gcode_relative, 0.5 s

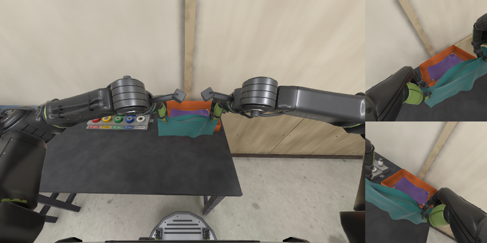R 444 -117 1065, 8 15 -99, 100 1 8, 0, tips 16 40 123, 18 55 124, 7 45 62, -10 43 56, -22 42 51. L 440 66 1065, 8 -15 -99, -100 1 -8, 0, tips 15 -37 125, 16 -53 126, 6 -45 63, -11 -43 56, -22 -42 51. Base. Head 0 46. Camera 104 -1 1397, 69 0 -72, 0 -100 0

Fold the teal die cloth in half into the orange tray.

T1 G91 G1 X10.1 Y-2.0 Z-0.1 A0.0 B-0.4 C0.0 S0.1
T2 G91 G1 X10.2 Y-1.2 Z-1.0 A0.0 B-0.5 C0.0 S0.4
